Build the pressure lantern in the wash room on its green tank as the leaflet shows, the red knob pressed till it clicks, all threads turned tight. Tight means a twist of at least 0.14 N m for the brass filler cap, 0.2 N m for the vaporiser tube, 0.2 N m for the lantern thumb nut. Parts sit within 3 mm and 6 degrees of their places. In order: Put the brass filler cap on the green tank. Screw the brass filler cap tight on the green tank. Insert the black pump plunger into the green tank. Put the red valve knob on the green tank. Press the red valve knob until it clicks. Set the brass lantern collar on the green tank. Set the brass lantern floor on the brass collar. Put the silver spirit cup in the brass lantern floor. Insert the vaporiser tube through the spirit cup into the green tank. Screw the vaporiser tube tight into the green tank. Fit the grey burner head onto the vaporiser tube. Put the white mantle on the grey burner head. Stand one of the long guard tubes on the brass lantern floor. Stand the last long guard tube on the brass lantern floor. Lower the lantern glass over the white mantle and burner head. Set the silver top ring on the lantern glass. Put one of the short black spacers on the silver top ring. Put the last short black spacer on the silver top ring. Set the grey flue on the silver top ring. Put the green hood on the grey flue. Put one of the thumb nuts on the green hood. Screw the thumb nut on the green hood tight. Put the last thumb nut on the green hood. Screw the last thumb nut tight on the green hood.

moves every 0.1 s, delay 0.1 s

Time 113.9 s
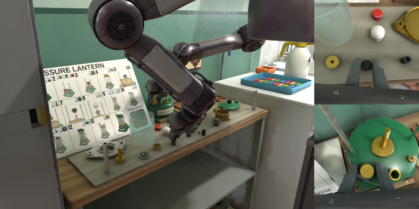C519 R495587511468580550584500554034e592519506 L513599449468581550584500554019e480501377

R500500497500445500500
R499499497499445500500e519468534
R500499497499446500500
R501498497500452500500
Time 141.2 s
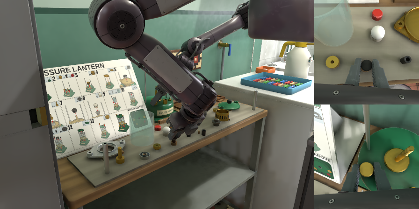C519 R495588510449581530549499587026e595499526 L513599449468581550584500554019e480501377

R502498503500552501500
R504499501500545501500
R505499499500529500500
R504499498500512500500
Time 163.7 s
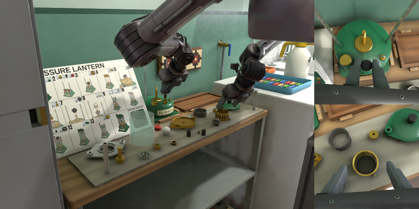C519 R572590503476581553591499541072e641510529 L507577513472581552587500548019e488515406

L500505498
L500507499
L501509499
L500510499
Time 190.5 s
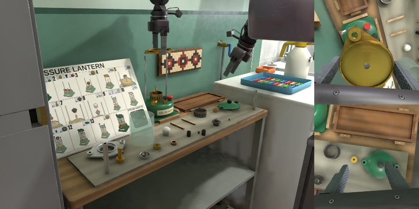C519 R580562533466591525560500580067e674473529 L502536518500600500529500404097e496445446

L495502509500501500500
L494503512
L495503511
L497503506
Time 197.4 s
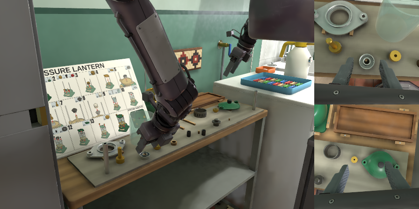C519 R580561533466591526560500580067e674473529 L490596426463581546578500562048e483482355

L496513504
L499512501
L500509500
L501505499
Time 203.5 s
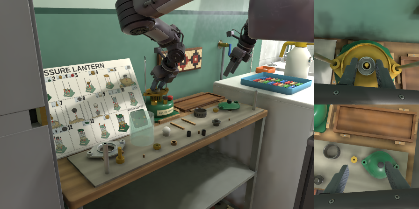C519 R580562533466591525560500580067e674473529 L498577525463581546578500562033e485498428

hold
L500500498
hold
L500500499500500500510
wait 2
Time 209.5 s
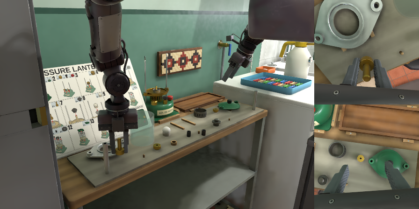C519 R576567525464589527560500580060e670475531 L470595421500600500599500512026e478481362

R481530453503500505500 L506447513500514500500
R480531453503500506500e455531510 L512457530499515499500
R481531454503500505500 L518470546499514499500
R483529457504499504500 L520479555499514500500e481507548
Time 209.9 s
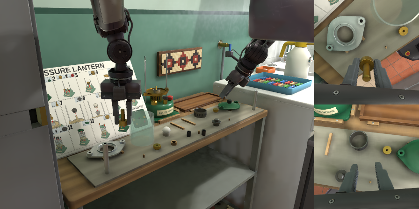C519 R568581504458585532560501580032e654487536 L474575430500600500600500492026e479476360

R485525461503499504500 L521484557500514500500e483505554
R489517472502500504500 L522484556500513500500e486497558
R494510482501500503500 L524483555500513500500e490486563
R498504491 L523482555501513500500e495473565
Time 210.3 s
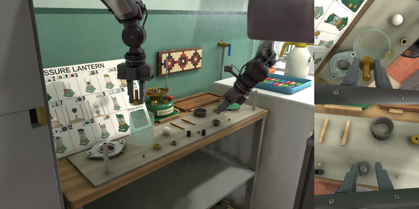C519 R561591489454581535560500580032e626498536 L483567455501600500596499472026e472477383

R501501497e502503499 L523483556501514500500e502470565
Re503502500 L522484556500514500500e508472564
L522484556500513500500e516478562
L521484555501513500500e521483557
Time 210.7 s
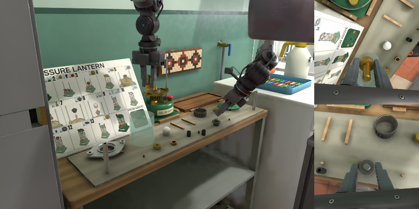C519 R561592488453581535560500580032e621499535 L493560480500600499588499452026e472465411

L521484555501513500500e526482554
L519487556501514500500
L514492556501515500500
L503504552500515500500
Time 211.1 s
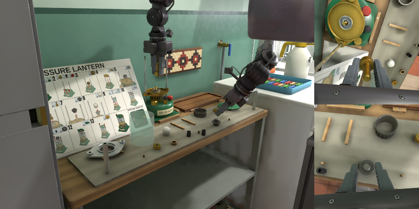C519 R561592488453581535560501580032e621499535 L501554506501600500576499435026e483458435

L492515544500513501500
L489516530501509501500
L491511515501506500500
L494506504
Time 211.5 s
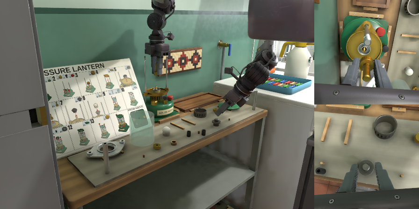C519 R561592489453581534560501580032e621499535 L499560523500600499563499423026e498462452

hold
hold
hold
hold
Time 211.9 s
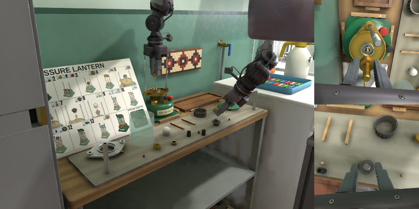C519 R561592488453581534560501580032e621498535 L498561524500600500562500422026e500464454

hold
R500500498 L500499497
L500499496
R500500498
hold
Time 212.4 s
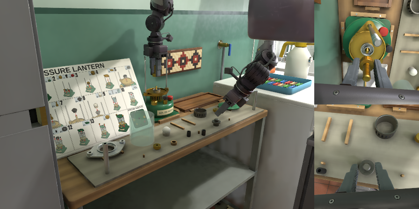C519 R561592488453581534560501580032e621499535 L498561524500600500562499422026e499464454

hold
L501504499
L502509499
L502514499
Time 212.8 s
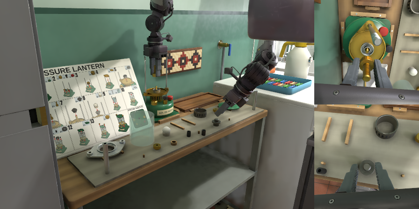C519 R561592488453581534560501580032e621499535 L498562524500600500562499422026e500464454

L502517500500500501500
L502515499
L502510499
L501507499
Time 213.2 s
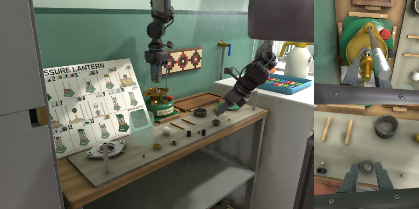C519 R561592488453581534560501580032e621499535 L498568524500600499562499422026e502469455

L501505498
L500502498
hold
hold
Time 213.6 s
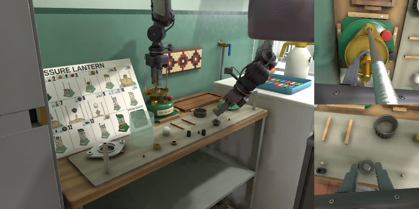C519 R561592488453581534560501580032e621499535 L499571524500600499562500422026e502470456

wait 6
L501500497
L501502497
L500503498
L500504498
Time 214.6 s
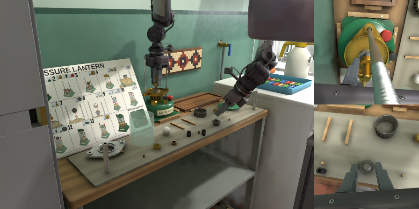C519 R561592488453581534560501580032e621499535 L499572524500600499562500422026e502471456

L501504498
L500504498
L500503498
hold
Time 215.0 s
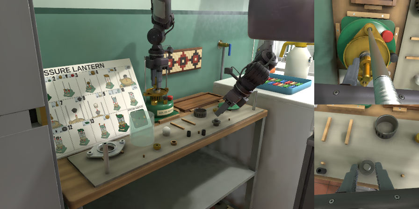C519 R561592488453581534560501580032e621499535 L499574524500600499562500422026e503472456

L501500499
hold
hold
R497503501501500500500 L501499499500516500500
R494507503 L501499499500533500500
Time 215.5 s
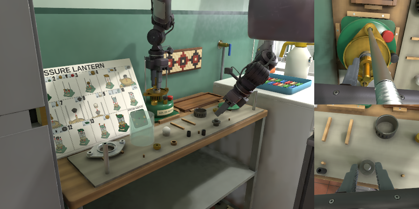C519 R561592488453581534560501580032e621499535 L498575524499600499562500422026e503473456

R495511503 L501499499500546500500
R497512502 L501499499500552501500
R499511500 L501499499500548501500
R501509499500500500482 L501499499500538500510
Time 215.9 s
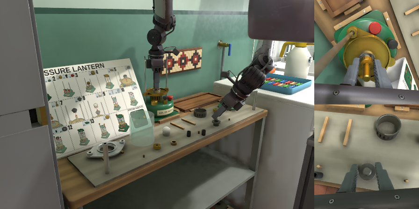C519 R558596490453581535560500580032e621502534 L498575524499600500503500400026e504468457

R501505498 L501499499500523500508
L501499499500506500500
L500499498500482499500
L500499498500462498500e496515499
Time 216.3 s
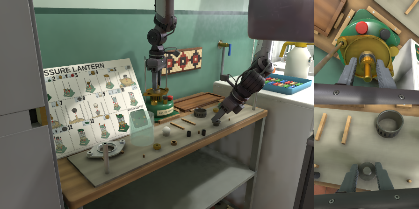C519 R558599490453581535560500580032e620503533 L499574524499600500466500406036e506465458

L500499498500450499500
R500500499 L499499497500444500500
L500499498500443500500
L500499498500443500500
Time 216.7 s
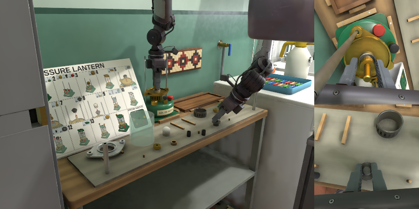C519 R558599490453581535560500580017e620503533 L499574524500600500536500407034e503471456

L500499498500443500500
L500499498500444500500
L501500498500448500500
L501499498500455501486
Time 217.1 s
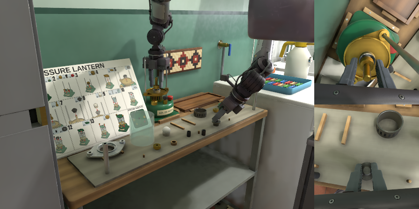C519 R558599490453581535560500580017e620503533 L499574524500600500595500468034e502476455

L501499498500472501500
L500499498500493500500
L500500498500518500500
L501499498500538500500
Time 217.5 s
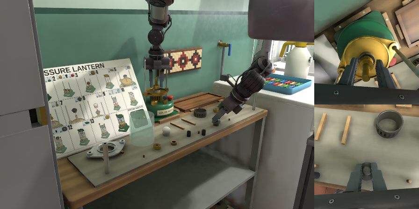C519 R558599490453581535560500580017e620503533 L499574524500600500600500510033e502479455

L501499498500550500500
L501499498500555500500
L501499498500557500500
L501499498500557500500
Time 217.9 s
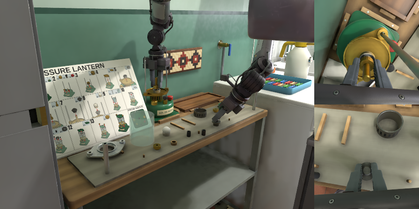C519 R558599490453581535560500580017e620503533 L499574524500600500582500443025e502475456

L500499499500557500500
L500499499500556500500
L500499499500552500500
L500499499500545500510
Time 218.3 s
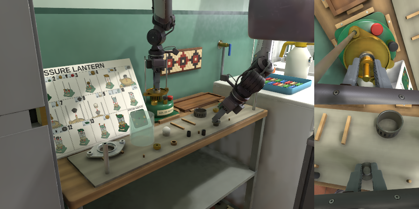C519 R558599490453581535560500580017e620503533 L499575524500600500509500400025e504469457

L500499499500528500508
L500499499500507500500
L500499499500483500500
L500499499500462500500
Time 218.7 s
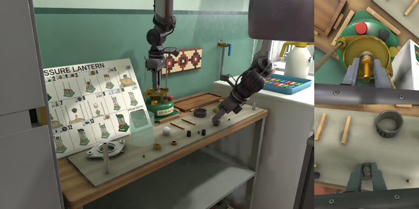C519 R558599490453581535560500580017e620503533 L499575524500600500466500406025e505466458

L500499498500450500500
L500499498500445500500
L500499498500443500500
L500500498500443500500
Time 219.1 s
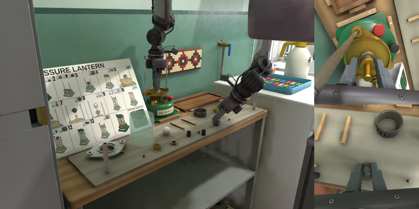C519 R558599490453581535560500580017e620503533 L499574524500600500535500406033e503471457

L500500497500443500500
L501499497500444501500
L501499498500448501500
L500499498500455500486
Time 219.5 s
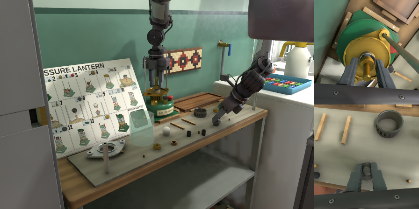C519 R558599490453581535560500580017e620503533 L499574524500600500595500467033e502476455

L500499498500472500500
L500499498500492500500
L501500498500517500500
L501500498500538500500
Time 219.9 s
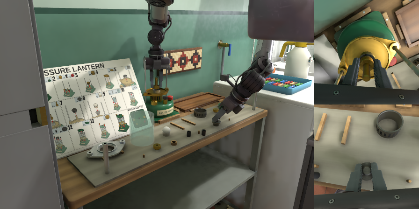C519 R558599490453581535560500580017e620503533 L498574524500600500599500511026e502479455

L501500498500550500500
L501500498500556500500
L501500498500557500500
L501500498500557500500
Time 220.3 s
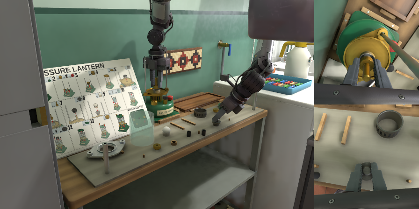C519 R558599490453581535560500580017e620503533 L499574524500600500582500443025e502475456

L500500499500558500500
L500500499500557500500
L500500499500552500500
L500500499500545500510
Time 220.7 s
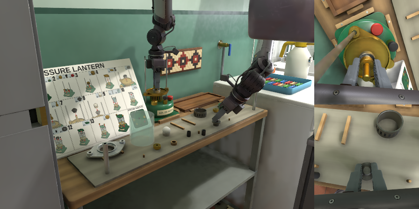C519 R558599490453581535560500580017e620503533 L499574524500600500509500400025e504469457

L500500499500528500508
L500500499500511500500
hold
hold
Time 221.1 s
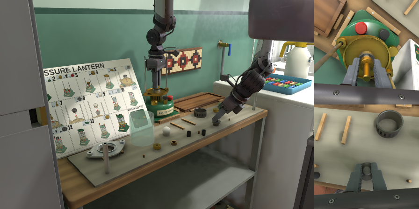C519 R558599490453581535560500580017e620503533 L499574524500600500464500407025e505465458

hold
hold
hold
hold
L500499499500480500500
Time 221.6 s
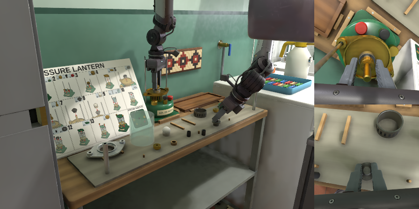C519 R558599490453581535560500580017e620503533 L499575524500600500464500407033e505465458

L500499499500459500500
L500499498500450500500
L500499498500445500500
L500500498500443500500
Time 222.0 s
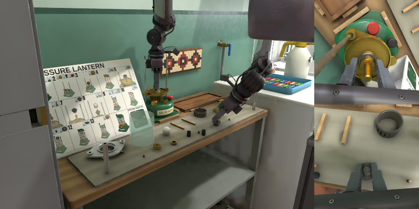C519 R558599490453581535560500580017e620503533 L499574524500600500514500401033e504469457

L501500498500443500500
L500499498500443500500
L500499497500444500500
L500499497500448501500
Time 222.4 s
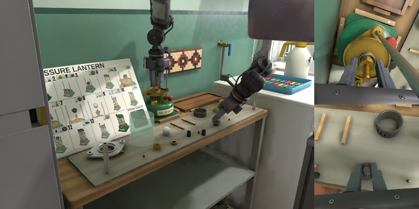C519 R558599490453581535560500580017e620503533 L499575524500600500585500448033e502475456

L501499498500455501487
L501500498500472500500
L500499498500492500500
L501499498500518500500
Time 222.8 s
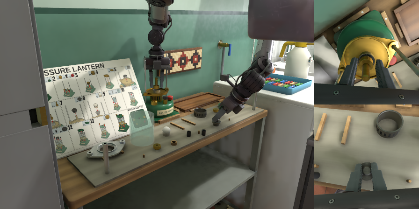C519 R558599490453581535560500580017e620503533 L499575524500600500599500510033e502479455

L501499499501538500500
L501499499501550500500
L501499499500555500500
L501499499500557500500
